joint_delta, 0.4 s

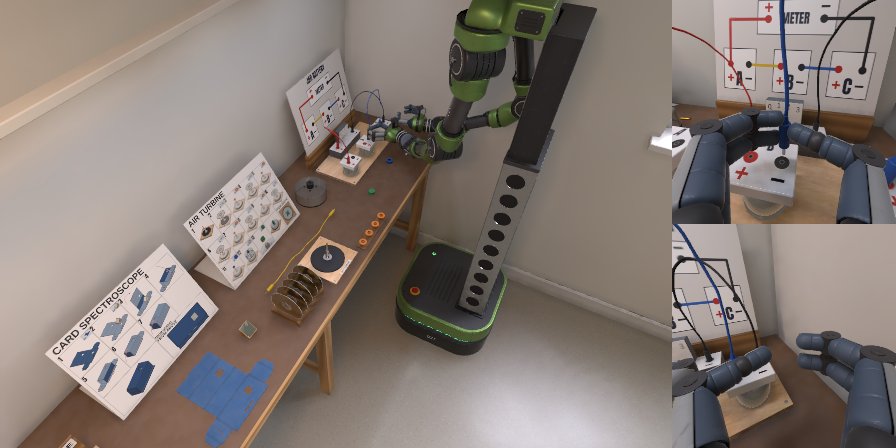R joints 0 -26 87 -28 30 112, 459 -257 975, 90 -44 -1, -44 -90 5, 24, tips 0 -21 129, 12 20 130, -12 20 130. L joints -50 8 51 37 35 57, 544 -91 953, 99 16 -1, 16 -98 -6, 4, tips 0 12 127, 12 -9 130, -12 -10 130. Torso joints 793. Base. Camera -161 1421 2138, 34 -59 -73, -87 -48 -2

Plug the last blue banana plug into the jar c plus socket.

R500500500500500500501t500500500i500501500m500501500 L503518451471524529496t500493496i500507496m500507497 B500500500
